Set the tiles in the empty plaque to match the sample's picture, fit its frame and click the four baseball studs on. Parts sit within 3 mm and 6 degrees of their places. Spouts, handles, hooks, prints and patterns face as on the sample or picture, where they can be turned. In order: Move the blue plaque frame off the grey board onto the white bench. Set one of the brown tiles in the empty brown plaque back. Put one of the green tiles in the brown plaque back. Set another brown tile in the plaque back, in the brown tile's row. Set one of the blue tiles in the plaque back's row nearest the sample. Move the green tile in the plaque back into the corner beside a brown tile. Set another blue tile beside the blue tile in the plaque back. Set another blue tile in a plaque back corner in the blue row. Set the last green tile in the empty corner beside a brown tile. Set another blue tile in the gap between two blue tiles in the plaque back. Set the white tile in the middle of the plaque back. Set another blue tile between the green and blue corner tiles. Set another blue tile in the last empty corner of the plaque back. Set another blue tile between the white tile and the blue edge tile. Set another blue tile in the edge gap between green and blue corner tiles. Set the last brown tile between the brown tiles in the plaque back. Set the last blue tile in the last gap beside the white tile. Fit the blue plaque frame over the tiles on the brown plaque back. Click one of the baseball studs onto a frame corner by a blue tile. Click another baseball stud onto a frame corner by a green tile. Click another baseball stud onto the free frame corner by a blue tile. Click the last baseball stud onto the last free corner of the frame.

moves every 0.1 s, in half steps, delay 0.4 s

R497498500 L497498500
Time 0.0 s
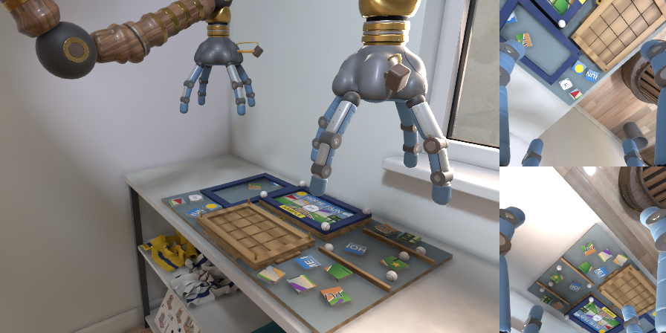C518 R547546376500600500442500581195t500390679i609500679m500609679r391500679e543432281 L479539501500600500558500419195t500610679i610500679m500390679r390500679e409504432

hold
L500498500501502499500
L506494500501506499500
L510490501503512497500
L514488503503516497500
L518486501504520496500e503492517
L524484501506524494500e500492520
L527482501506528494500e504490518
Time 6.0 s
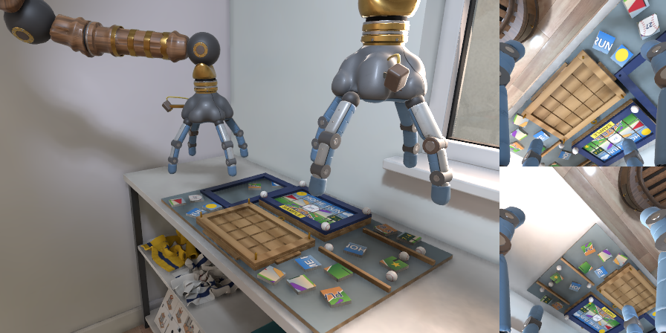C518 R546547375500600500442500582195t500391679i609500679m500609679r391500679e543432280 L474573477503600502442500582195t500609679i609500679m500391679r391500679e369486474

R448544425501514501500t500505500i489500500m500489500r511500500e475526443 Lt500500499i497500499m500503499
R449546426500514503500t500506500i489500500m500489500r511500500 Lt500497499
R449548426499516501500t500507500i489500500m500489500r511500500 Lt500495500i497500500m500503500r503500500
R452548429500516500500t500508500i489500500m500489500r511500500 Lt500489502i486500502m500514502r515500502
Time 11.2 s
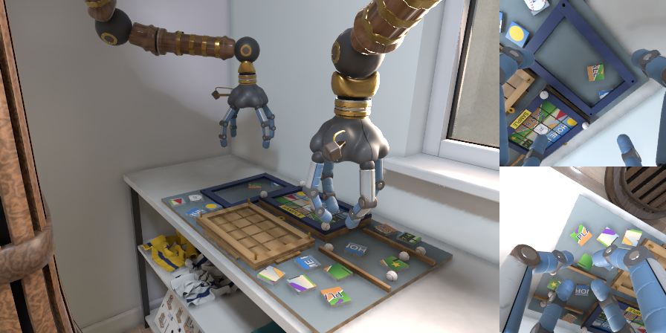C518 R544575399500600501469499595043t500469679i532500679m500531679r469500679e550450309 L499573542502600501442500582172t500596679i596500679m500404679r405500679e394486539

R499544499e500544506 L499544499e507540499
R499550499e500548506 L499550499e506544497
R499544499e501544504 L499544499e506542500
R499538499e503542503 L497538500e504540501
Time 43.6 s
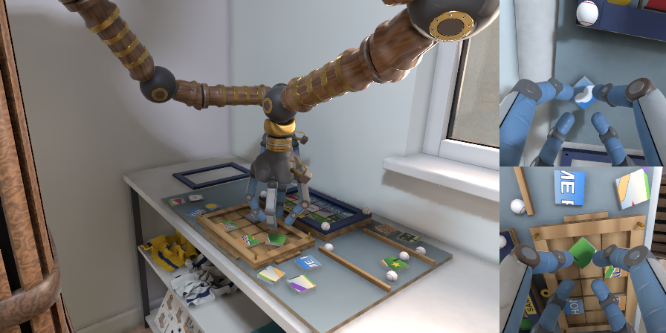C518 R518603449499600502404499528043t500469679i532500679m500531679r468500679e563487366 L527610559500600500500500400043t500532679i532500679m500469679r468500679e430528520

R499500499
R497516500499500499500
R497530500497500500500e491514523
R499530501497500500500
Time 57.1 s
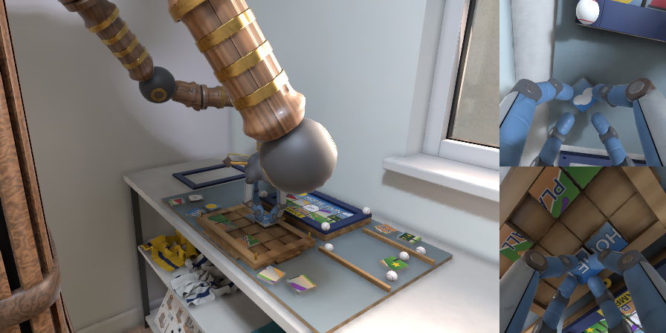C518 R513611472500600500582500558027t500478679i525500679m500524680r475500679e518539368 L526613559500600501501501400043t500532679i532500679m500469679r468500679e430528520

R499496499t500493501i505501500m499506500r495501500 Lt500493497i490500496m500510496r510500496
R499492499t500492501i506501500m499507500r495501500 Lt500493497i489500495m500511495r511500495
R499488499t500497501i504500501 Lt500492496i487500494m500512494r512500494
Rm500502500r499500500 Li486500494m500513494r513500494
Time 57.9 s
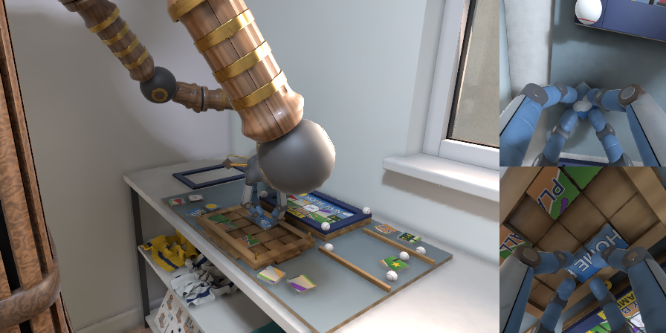C518 R513612472500600500582500558040t500470679i530500679m500530678r470500679e517539368 L527616559500600501501501400027t500522679i525500680m500476679r475500679e431528520

R507480493 L499490496i480500490m500519490r519500490
R516462487500494500500e524486493 L499474490500502500500t500487493i479500489m500520489r520500489
R537452475500478500500e545472480 L499456476500512500500t500486492i478500488m500521488r521500488
R558452459500462500500e560460466 L499448456500526500500t500485492i477500487m500522487r523500487
R579460447501450499500e568450452 L499448434501548501500e484506501
R592470439500444497500e571442446 L500456415501570501500t500484491i475500486m500524486r525500486e484504501
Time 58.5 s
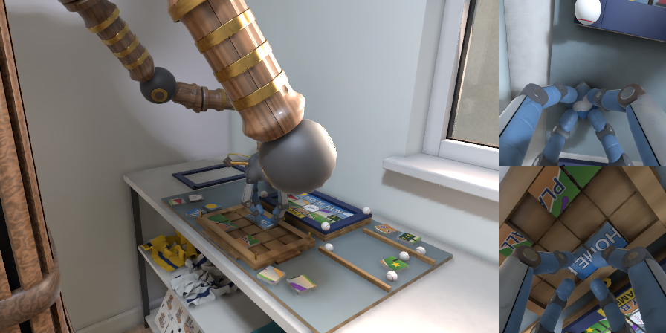C518 R513610472500600500582500558042t500469679i531500679m500531679r469500679e518539367 L527616558500600501501501400027t500522679i525500680m500476680r475500680e430528519

R598478437499444499500 L500466407499578501500t500483490i474500485m500526485r526500485e490504499
R599484435499446501500 L499472402497578503500t500482490i473500484m500527484r527500484e494504497
R599490435500448500500 L498478398499576501500i472500483r528500483e499504496
R599496435499448499500 L499482394499574501500t500481489i470500483m500529483r529500483e501502496
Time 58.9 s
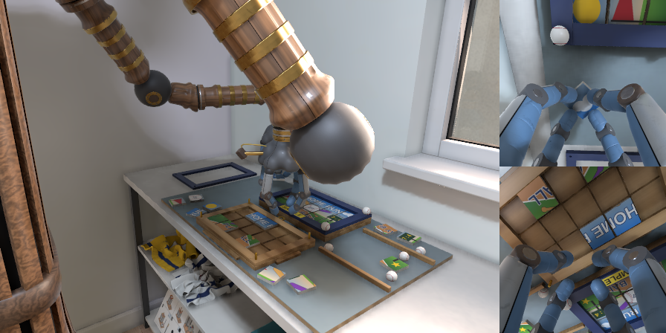C518 R526600464501600501563498577043t500469679i531500679m500531679r468500679e530531359 L527606549501600501480502402027t500522679i525500680m500476679r475500679e426531519

R598502437499448499500 L499486391499572501500t500480489i469500482m500530482r530500482e508500497
R598508437499448499500 L499492391499570501500t500479488i468500481m500531481r531500481e514498497
R596516438500446497500 L498496390499568501500t500478487i467500479m500532480r532500480e518494496
R592524442500444497500 L498498390499570501500m500533479r533500479e523492497
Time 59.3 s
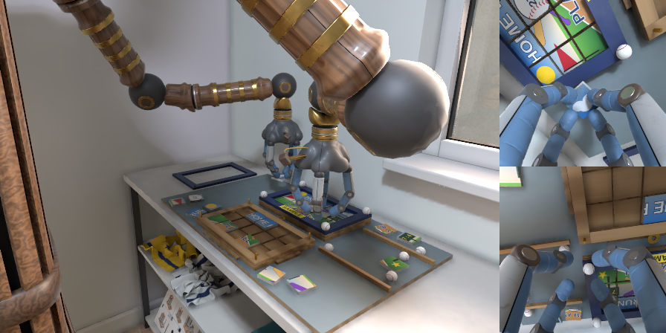C518 R548597450501600502526498597043t500469679i531500679m500531679r468500679e543517345 L527599528501600501428502430027t500522679i525500680m500476679r475500679e422533518

R578532451500454497500 L498500393499570501500e528490497
R561536459499470499500 L498502395499570501500e534488497
R537536475499486499500 L498508395499572501500e538486499
R516530487501496499500 L498512398497574500500e542484497
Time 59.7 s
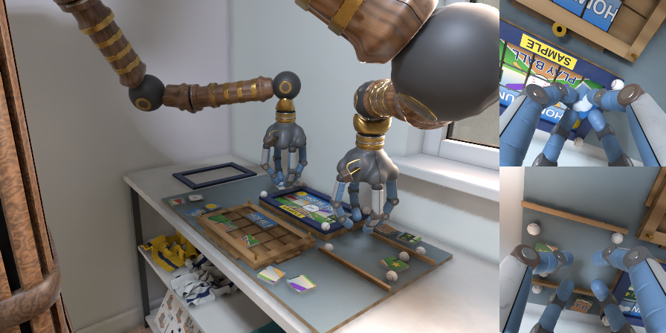C518 R570599436502600502485498599043t500469679i531500679m500531679r468500679e550505335 L527597504501600501403501478027t500522679i524500680m500476680r475500680e423533516

R501516496 L499514402497576500500
L497520407497574500500
R496498501 L497530415499558501500
L496536428500538500500
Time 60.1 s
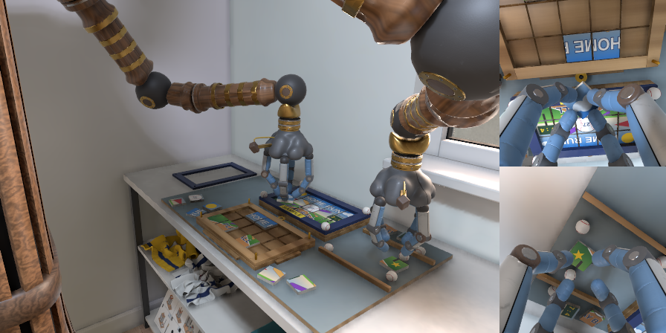C518 R585607427502600502461499592043t500469679i531500679m500531679r468500679e552501333 L527599479500600501405500533027t500522679i525500680m500476680r475500679e429531516

L497534455499518499500
L499528479
L497516494
L496504499
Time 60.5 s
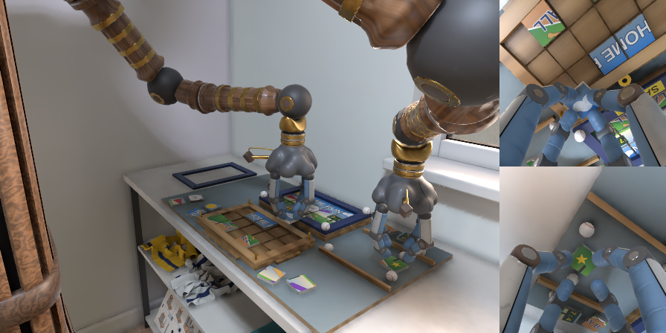C518 R585610426502600503460498592043t500469679i531500679m500531679r468500679e551502332 L527604459500600501436499577027t500522679i525500680m500476680r475500679e439528513

hold
hold
hold
hold
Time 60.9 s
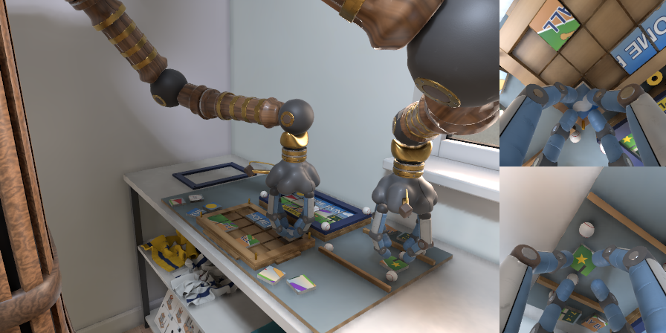C518 R585610427502600503460498592043t500469679i531500679m500531679r468500679e551502333 L527610452500600500442499582027t500522679i525500680m500476680r475500679e441529509

L497498503
R496498501
hold
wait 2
R496514501499498499500 L497504500
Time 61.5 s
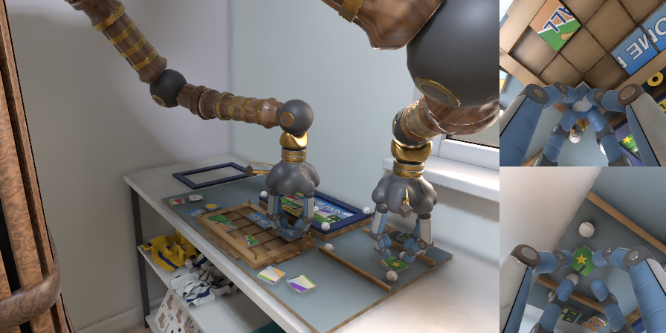C518 R585610427502600503460498592043t500469679i531500679m500531679r468500679e551502332 L527610452500600500442500581027t500522679i524500680m500476680r475500679e440529509

R494530503499496499500 L497508500
R496532504 L497510500
R497524503t500503500i497500500m500497500r503500500 L497510500m500532480r532500480
R497512500t500509500i491500500m500492500r508500500 L497506500t500485491i475500485m500524486r524500486
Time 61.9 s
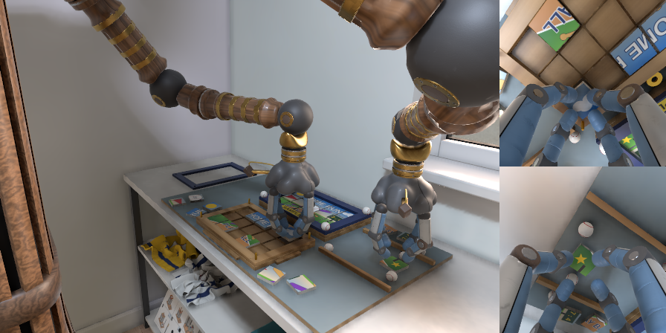C518 R585610427502600503460499592043t500469679i531500679m500531679r468500679e551502333 L527610452500600500442500581027t500522679i524500680m500476680r475500679e440529509

Rt500512500i488500500m500488500r512500500 Lt500498496i492500494m500508494r508500494
R497498500t500503499i496500498m500497499r503500499 Lt500507500i504500499m500496499r497500499
Rt500502497i494500495m500494496r506500496 L497496500t500508500i505500499m500494499r495500499e507494504
Rt500500497i494500495m500494495r507500495 L497492500t500508501i506499500m500493500r495499500
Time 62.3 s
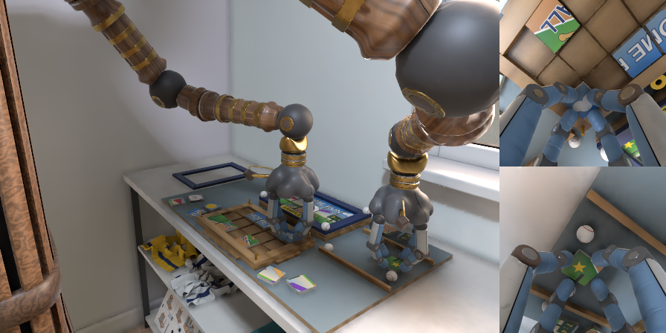C518 R585617427502600502459499591041t500470679i530500679m500530679r469500679e550505335 L527613452500600500442500581027t500522679i524500680m500476680r475500679e440530509

Rt500502498i493500496m500493496r508500495 L499488501t500503501i504499501m500496501
Rt500503498i492500496m500492496r509501495 Li501500501r499500501
Rt500504498i491500495m501491495r511501494
Rt500505498i490500495m501490495r512501494 Lt500499500i499500500
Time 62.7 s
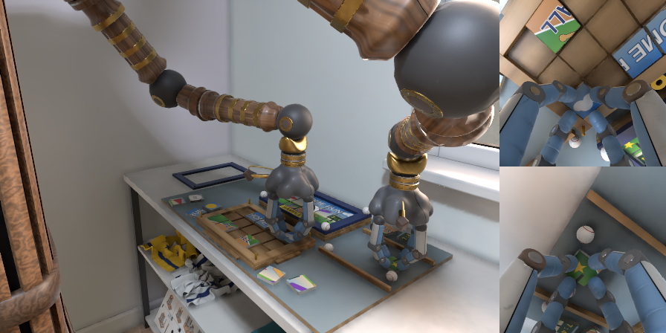C518 R585617427503600502459499591029t500477677i524500678m500526678r473499679e550505335 L527613452500600500442500581036t500528678i528500678m500473678r473500678e440530509

Rt500506497i489500494m501489494r513501494
R497496500i488500494m501488494r514502493 L496494501t500502500i502500500m500499500r498500500
R496488501t500507496i487500493m501487493r515502492 L490480504t500502500
R493474501t500508496i485500493m501486493r516502492 L483464508500494500500
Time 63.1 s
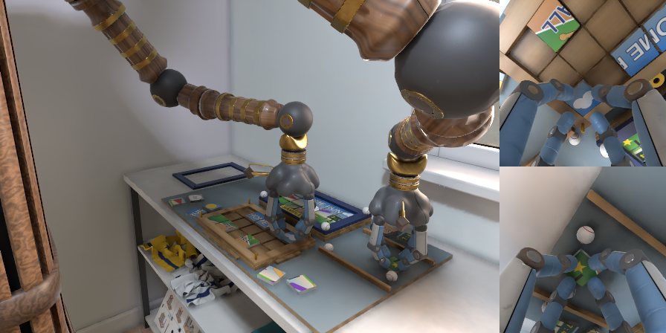C518 R585617427503600502459499591028t500476677i524500677m499524677r473498678e550505335 L527611452500600500442500581041t500530679i530500679m500470679r470500679e441529510

R477456503500498500500t500509495i484499492m502485492r517502491 L467456518500474500500
R459442504i483499491m502484491r518502490 L450456530500454500500
R431438510499494501500t500510494i482499490m502483490r519502489 L436464541500440500500e424532505
R404442514499492501500t500511494i481499489m501482490r520501489 L428472546500430500500e414534501
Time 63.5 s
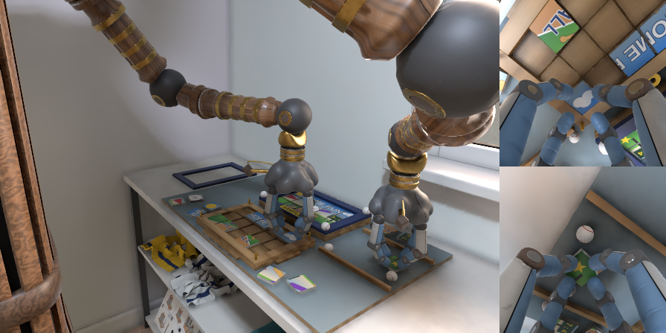C518 R585616427503600502459499591028t500477677i524501677m498524677r473498678e550505335 L526609453500600500441500581043t500531679i531500679m500469679r469500679e440529510

R390456517499492501500t500512493i480500488m501481489r521501488 L422478549500428500500e419516518
R384470517497490503500t500513493i479500488m501480489r522501488 L419482552501430501500e431492546
R381482517497490503500i478500487m501479488r523501487 L418488556501432501500e433476563
R380490518499492501500t500514492i477500486m501478487r524501486 L415494556500432503500e433466569
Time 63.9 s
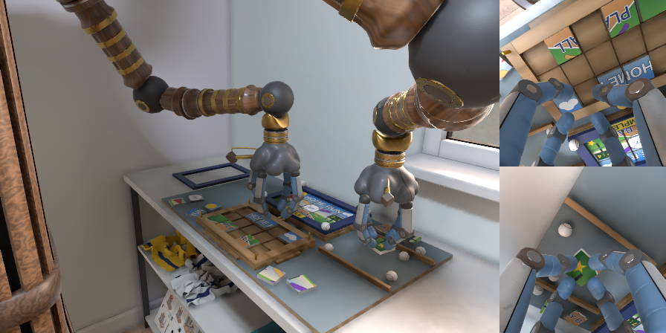C518 R573603429502600502456499590028t500476677i524500678m499524677r473499678e551502330 L515600460501600500416501554043t500532679i532500679m500469679r468500679e427534513

R380496518499492501500t500515491i476500485m501477486r526501485 L412498556500432503500e432458570
R378504517497492503500t500516491i475500484m501476485 L412502556500434503500e430452569
R383514515497492503500i474500484m501475485r528501484 L415508553499434501500e429452559
R388522515499490501500t500517490i473500483m501474484r529501483 L416512552499434501500e422464541
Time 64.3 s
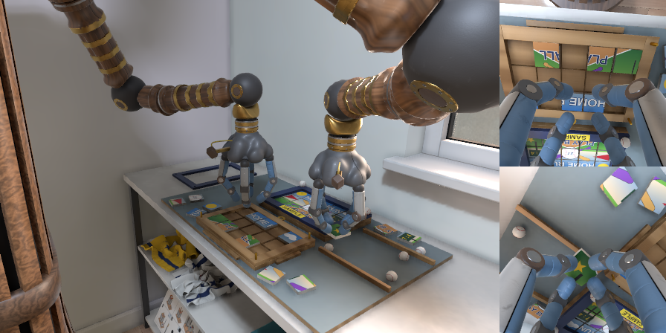C518 R548597432502600501450500587028t500476677i524500678m499524677r473499678e549503330 L498596471502600500400502503043t500532679i532500679m500469679r468500679e408534521

R404534514499492501500t500516491i474500484m501475485r527501484 L421518551499430501500e408486510
R424542511500496503500t500512493i480500488m501481489r521501488 L423524548499430501500
R452540505500498503500t500514492i477500486m501478487r524501486 L433532541500444503500
R477534500t500516491i474500484m501475485r527501484 L445538532501462501500
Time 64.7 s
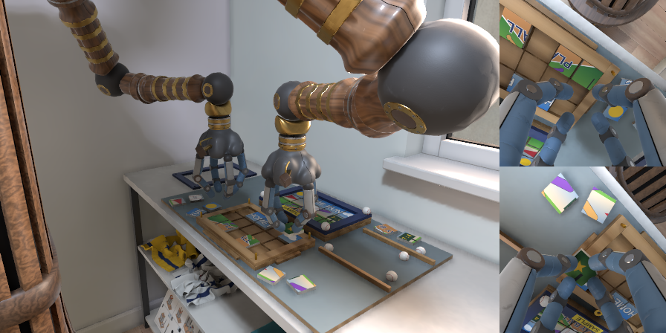C518 R522599436501600500445501583028t500476677i524500678m499524677r473499678e546510335 L479598483502600501412502453043t500532679i532500679m500469679r468500679e391525535

R493520499t500518489i471500481m501472482r530501481 L465538521500480500500
Rt500514492i477500486m501478487r524501486 L483532511
Rt500512494i480500489m501481490r521501489 L493518504
hold
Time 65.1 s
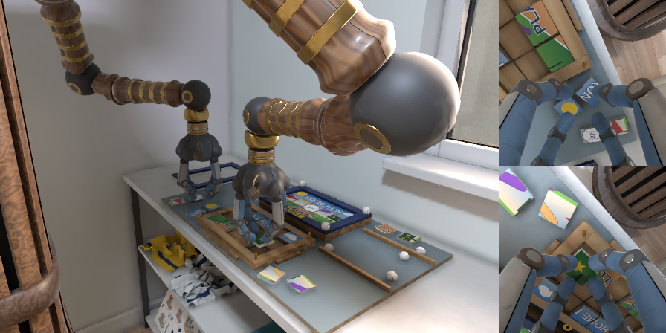C518 R507608438500600499442501582028t500476677i524500678m499524677r473499678e542517342 L463604493501600501443501418043t500532679i532500679m500469679r468500679e369524534

Rm501481489
hold
hold
hold
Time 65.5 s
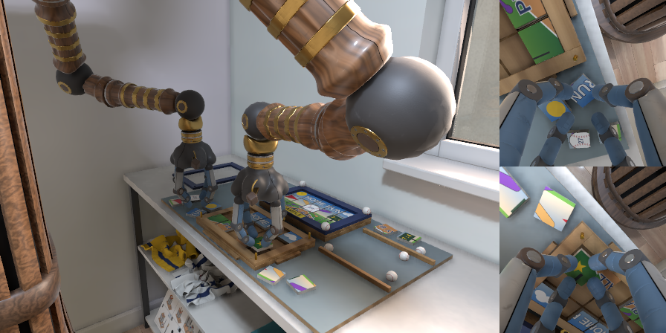C518 R507610438500600499442500582028t500476677i524500678m499524677r473499678e541518342 L460610495501600501447501415043t500532679i532500679m500469679r468500679e363524532

L500500497
R500500497 L501500496
hold
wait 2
R497504497501500499500 L499516496
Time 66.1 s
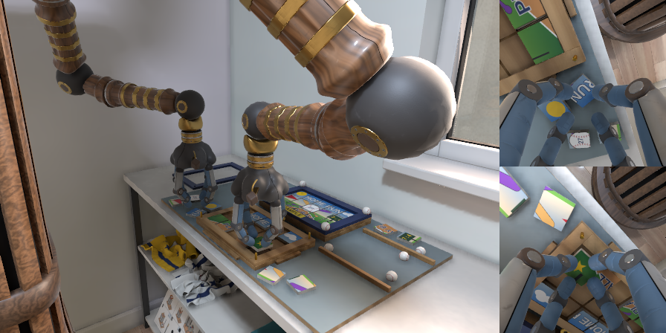C518 R507610438500600500442500581028t500476677i524500678m499524677r473498678e541518342 L460610495501600501447501415043t500532679i532500679m500469679r468500679e363524532

R494510497 L499532496501500501500
R496512499 L500530497
R499512499 L501522499500502500500t500497500i496500500m500503500r503500500
R499508499 L499514499t500491500i490500500m500509500r509500500
L497506500t500492500i493500500m500507500r507500500
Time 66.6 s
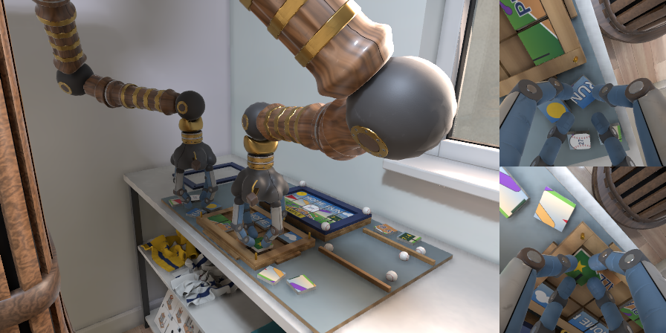C518 R507611438500600500442500581028t500476677i524500678m499524677r473498678e541518342 L460611495501600501447501415043t500532679i532500679m500469679r468500679e363524532

Rt500508496i486500492m501487493r516502492 Lt500494497i491500496m500508496r509500496
R499496499t500500499i497500498m501497498r505502497
R499492499t500495501i504500501m501505501r498501500 Lt500494497i489500495m500510495r511500495
R499488499t500494502i506500502m501506502r497502501 Lt500494499i488500496m500511496r512499496
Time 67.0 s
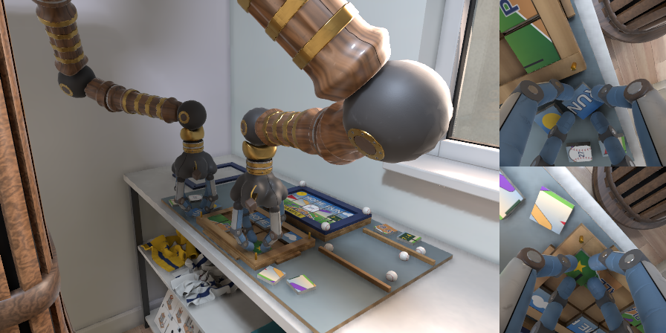C518 R507613438500600500442500582028t500476677i524500678m499524677r473498678e540519342 L460617495500600501446501416037t500528679i529500680m500471679r471500679e365525531

Rt500494502i506500501m501507502r496501501 Lt500493498i487499495m500512496r513499495
Rt500497501i503500501m500503501 Lt500493497i486499494m500514495r514499494
Rt500499500m500501500 Lt500492496i485500493m500515493r515500493
Lt500491496i484500492m500516492r516500492
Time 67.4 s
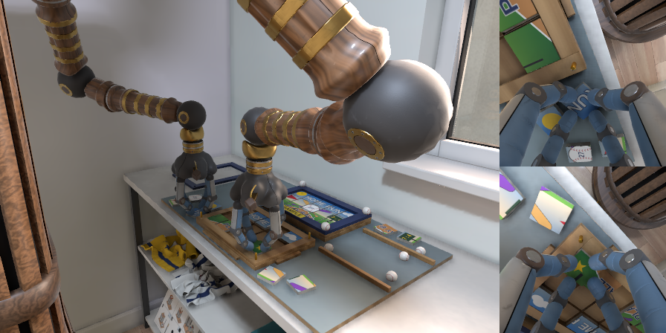C518 R506613438500600500442500581029t500476677i525500678m499524677r474499678e540519342 L460617495501600501446501416028t500523677i525501678m500475678r475501678e365525531

R501496499 L499500499t500491495i482499491m500517491r517500491
R507480499501502499500 L500490497t500490495m500518491r519500491
R516464501500508497500 L501476496t500489494i480499490m500519490r520500490
R534460503499530499500 L511458492500510500500t500488494i479500489m500520489r521499489
R549462504499552501500t500497500i503500500m500503500r497500500 L526446486500522500500t500487493i478500488m500521488r522499488
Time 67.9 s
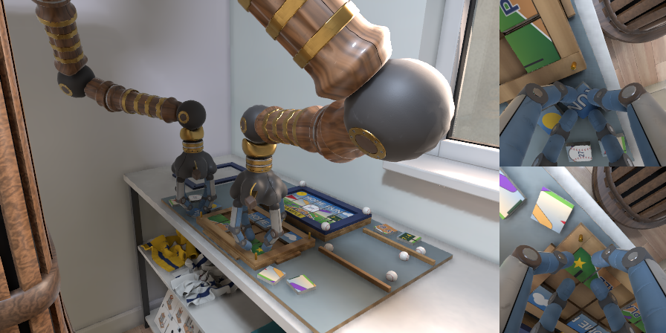C518 R506612438500600500442500581040t500470679i530500679m500530679r470500679e541519342 L460616495501600501446501416027t500522678i525501679m500476679r475500679e365525531

R561468507499570501500t500491500i509500500m500509500r491500500 L543444475500546500500i477499487m500522487r523500487
R568474509499580499500t500486500i514500500m500514500r486500500 L557450466501566501500t500486492i476499486m500523486r524500486
R574480509499580499500t500483500i517500500m500517500r483500500 L567462462501574501500t500485492i475499486m500525486r525499486
R578482507497580497500t500483500i519500500m500519500r482500500 L572470459500574500500t500484491i473499485m500526485r526499485
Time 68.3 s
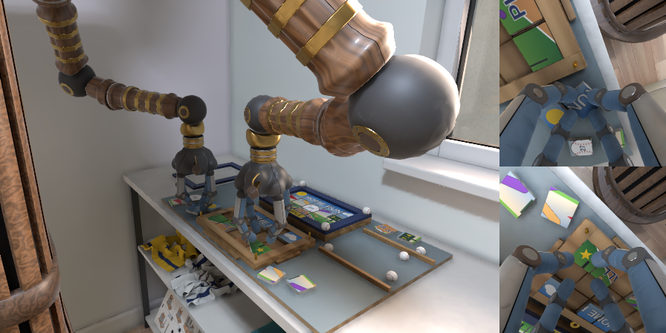C518 R511605438501600500451501587040t500470679i530500679m500530679r470500679e541518341 L461612494501600501444501417027t500522678i525501679m500476679r475500679e366525532

R581486507497580497500t500483500i519500500m500519500r481500500 L575476456499574501500i472499484m500527484r527499484e623468524
R583488510497578497500t500482500i519500500m500519500r481500500 L577482455499572501500t500483490i471499483m500528483r528500483e626466516
R586492510499576496500t500482500i519500500m500519500r481500500 L578490454499572499500t500482489i470499482m500529482r529500482e622466506
R586496510499574496500t500482500i519500500m500519500r481500500e493514535 L581496454499572499500t500481489i469499481m500530481r530499481e617466496
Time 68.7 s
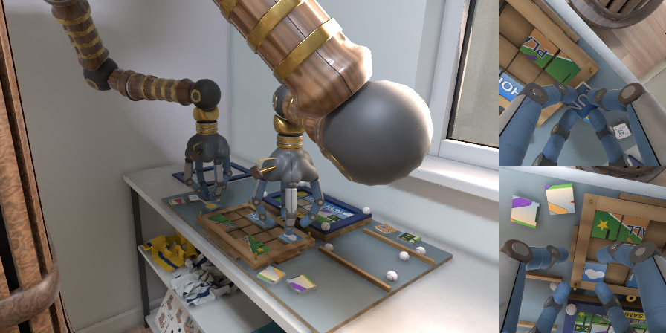C518 R526599441500600498507502600066t500457679i542500679m500542679r458500678e533525338 L473601488500600501413501450027t500522678i525501679m500476679r475501679e385520540

R588498512497574494500t500482500i519500500m500519500r481500500e501506541 L578502456499572499500i468499480m500531480r531499480e615466488
R588500512497576494500t500482500i519500499m500519500r481500500e503504545 L575508456499572499500t500480488m500532480r532500480e608464481
R586502513499576493500t500487500i514500499m500514500r486500500e505500545 L572516459499574499500t500479488i466500479m500533479r533500479
R586504513499576493500e511494545 L568522463499572499500t500479487i466499478m500533478r534500478
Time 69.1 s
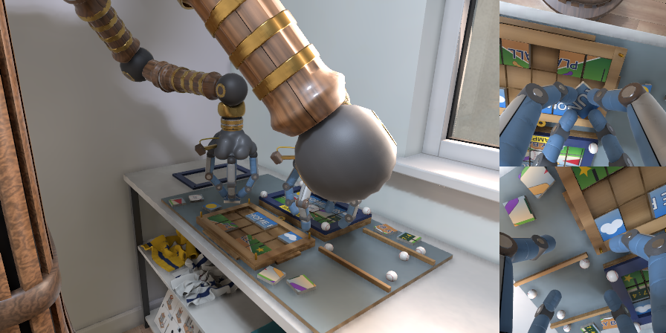C518 R545597443499600496564504577110t500434679i564500679m500564679r436500679e527531343 L491597478500600501400500505027t500522678i525501679m500476679r475501679e412513544

R582508512499578493500e515492547 L558532468499558499500
R579512512497578492500e517490548 L547540473500540497500
R576516512499578490500e518486550 L527538485500520497500
R572518513499576490500e520482548 L510530496
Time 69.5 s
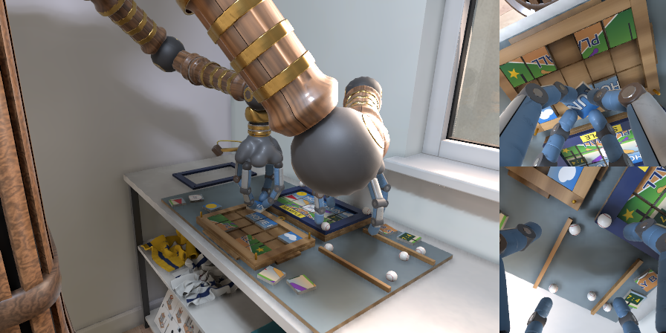C518 R565597445498600494596504528154t500413679i586500679m500586679r414500679e527532352 L508600468499600501419499559027t500522678i525501679m500476679r475501679e437505539

R566526513499560493500 L500518500
R558534510500540494500 L496506501t500481489i469499481m500530481r531500481
R538534507500520494500 Lt500483490i472499483m500527483r528499483
R520526506 Lt500485492i475499486m500525486r525500486
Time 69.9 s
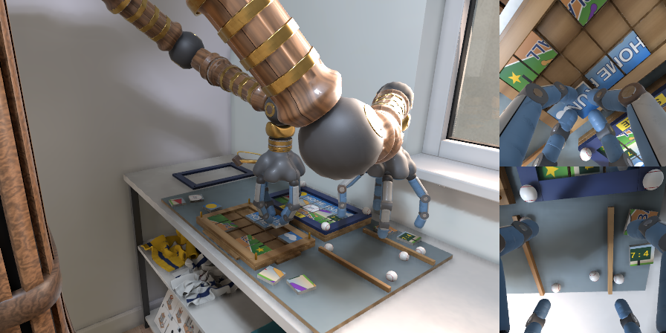C518 R583601447497600493594500467159t500410679i589500678m500589679r411500679e531530362 L520608462499600501442499582027t500522678i525501679m500476679r475500679e451503531

R507514504
hold
hold
hold
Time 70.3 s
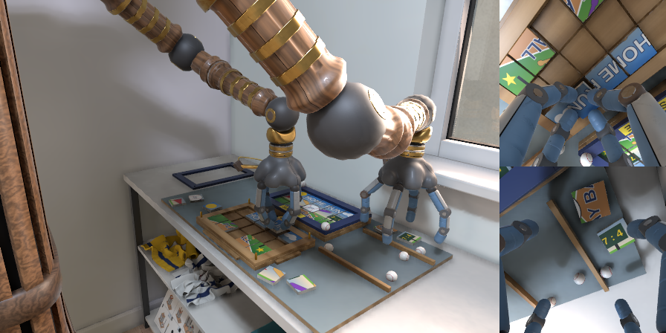C518 R596608449497600492577498436159t500410679i589500678m500589679r411500679e534526371 L520610462500600500442499581027t500522678i525500679m500476679r475500679e450504530

hold
hold
hold
hold
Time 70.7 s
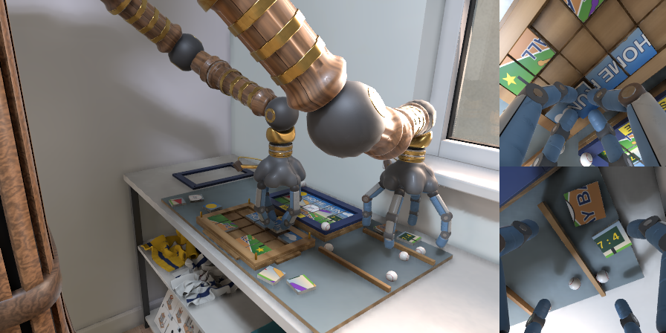C518 R597610449498600492578497437159t500410679i589500678m500589679r411500679e534526372 L520610462500600501442500581027t500522678i525501679m500476679r475501679e450504531

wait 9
R496496501 L496498501
hold
hold
hold
R497506500501500499500 L500504500499504499500
R497514500 L500508500499508499500
R497518500 L497510500
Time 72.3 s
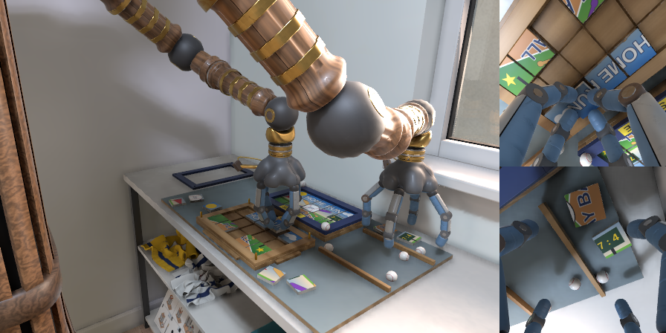C518 R597610449498600493578497437159t500410679i589500678m500589679r411500679e534526372 L520610462500600501442500581027t500522678i525501679m500476679r475501679e450504531

R499516501500500497500 L497510500m500524486
R499514501 L499510501t500490494i482500490m500518490r518500490
R499510501 Lt500500498i495500496m500505496r505500496
R500506500 L499498501t500506500i504500499m500496499r496499499
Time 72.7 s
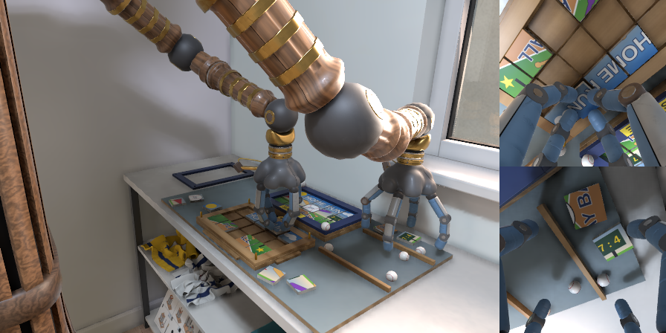C518 R597613449499600493578497437159t500410679i589500678m500589679r411500679e534527372 L520611462500600500445500583027t500522678i525501679m500476679r475501679e450504531

R499502499 L499494501t500507501i505499500m500494500r495499500
R494498497 L497490500t500507502i505499500m499493501r494499501
R490498496 L497486500t500504501
R484498493 L491474506t500503500i503500500m500497500r497500500
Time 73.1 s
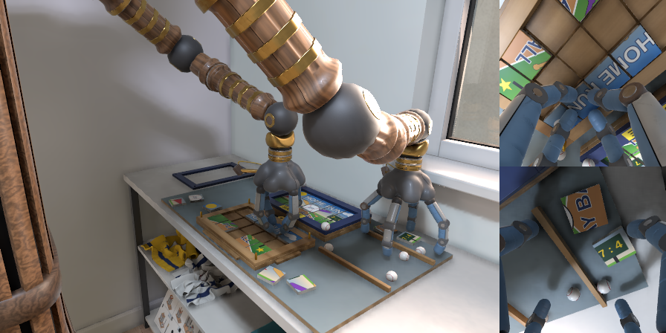C518 R597616450500600493578496437159t500410679i589500678m500589679r411500679e533527373 L520613462500600500445500583028t500523678i525501679m500476679r475501679e450505530

R482498493 L482460513500502500500t500501500
R479498493e497504492 L463452534500506500500
R476498493 L443452554499508501500e455464559
R476496490 L425460569499510501500e435460568
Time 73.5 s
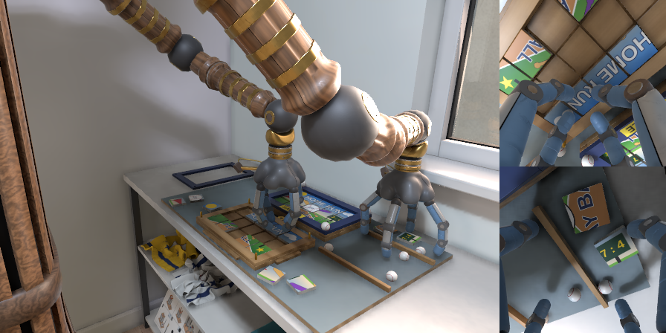C518 R596616449500600493578496437159t500410679i589500678m500589679r411500679e532528373 L520611462501600500445500583041t500530679i530500679m500470679r470500679e450505531

R476498490 L413470577500512500500e419460569
R479500493 L409480585500512500500e411460566
R482498493 L409486585500510503500e408458560
R487498493 L409492585500510503500e408458552
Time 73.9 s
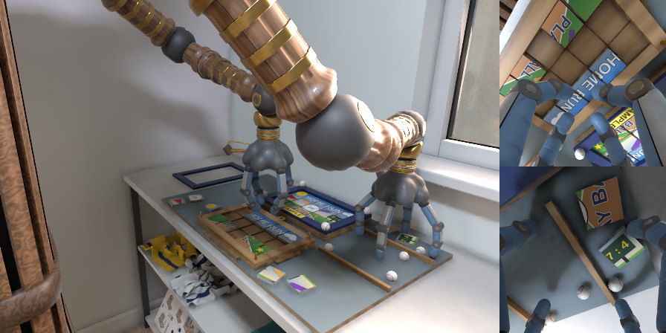C518 R592616448500600493578496437159t500410679i590500678m500589679r411500679e530530369 L511601471501600500449501586043t500531679i532500679m500469679r468500679e443499540

R492498494i500499501 L409498585500510503500e407456545
R494488497 L409504585500510503500e405456538
R500476500500498500500t500505500i495500501m500498500r503500500 L409510585499510501500e407454531
R511474509499490499500t500511500i490500500m500492500r508500500 L411518583500512500500
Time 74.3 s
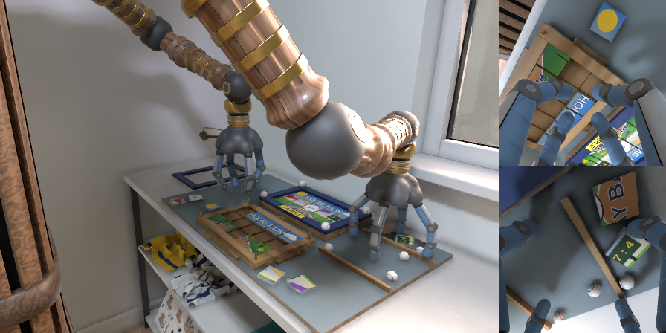C518 R588616446500600493578496437159t500410679i590500678m500589679r411500679e527533366 L491596490501600499456501590043t500531679i532500679m500468679r468500679e422490555

R523476517497480500500t500511500i489500500m500488500r512500500 L415524579501512501500
R534482526496472499500t500508500i489500500m500488500r512500500 L426532568501508501500
R541488530494468497500t500504500i490500500m500489500r510500500 L443538554500506500500
R534494526496474499500t500503500i496500500m500495500r505500500 L465538532
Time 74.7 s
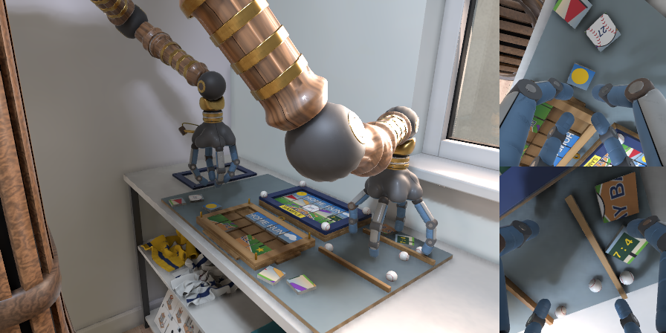C518 R588613446501600493579495438156t500413679i588500679m500589679r412500679e526533365 L471598509501600499464502593043t500531679i532500679m500468679r468500679e400480564

R524498516499484499500t500504500i496500500m500496500r504500500 L483532514
R510498504501492499500t500498500i495500500m500495500r505500500 L493516501
R501498499t500508499i481500498m500482498r518500498
R499498496500500500500t500501500i498500500m500498500r502500500 L500496497501500501500
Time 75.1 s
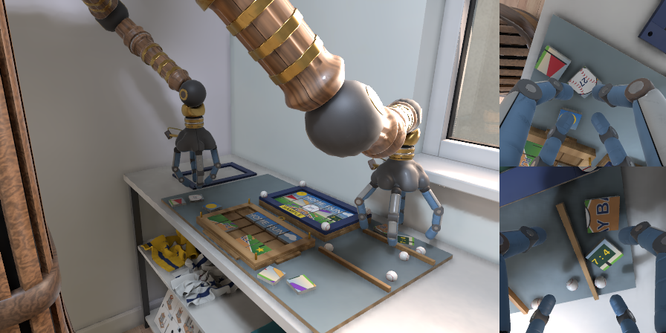C518 R595610452503599490590492457132t500423679i575500679m500575679r425500679e534526372 L456606523501600499470502595043t500531679i532500679m500468679r468500679e384474566

Rt500512499i490500499m500490499r510500499 L500498497
Rt500499501i509500501m500509501r491500501
Rt500499500i507500500
hold
